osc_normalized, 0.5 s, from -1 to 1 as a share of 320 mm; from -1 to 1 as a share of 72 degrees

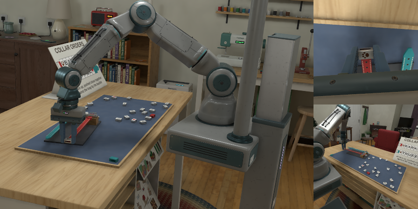R 457 390 56, 1 -1 -100, 94 35 0, 27. Camera -403 1466 601, 42 -86 -28, -89 -45 6

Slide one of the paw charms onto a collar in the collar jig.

[0.005, -0.017, 0.000, 0.001, 0.000, 0.006, 0.69]
